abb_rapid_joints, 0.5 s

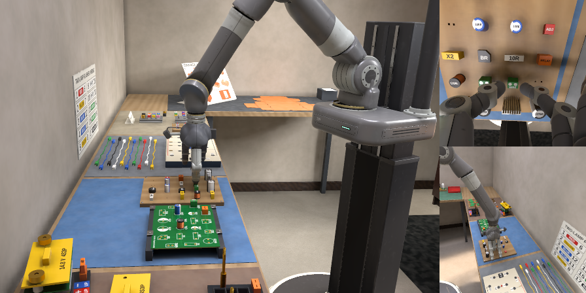R joints 4 43 -20 110 16 37 59, 536 -174 40, -1 0 -100, -34 -94 0, 22, tips 0 -24 176, 30 116 165, 0 22 178, -30 125 157. Torso joints 803. Base. Camera 1043 994 518, -43 -85 -29, -90 44 3
MoveAbsJ [3.8,42.7,-19.7,110.0,16.3,37.2,59.4], vmax, fine, tool0;
g_MoveTo 22.2;
Set_thumb [0.0,-23.9,175.7];
Set_index [30.3,115.8,164.6];
Set_middle [0.0,21.6,177.7];
Set_ring [-30.3,125.1,156.6];
Set_torso [802.6];
Set_base [0.0,0.0,0.0];

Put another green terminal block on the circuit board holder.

MoveAbsJ [4.2,43.9,-19.2,110.0,17.3,35.6,59.4], vmax, fine, tool0;
g_MoveTo 22.5;
Set_thumb [0.0,-24.3,175.8];
Set_index [30.3,123.4,158.5];
Set_middle [0.0,21.7,177.6];
Set_ring [-30.3,125.2,156.9];
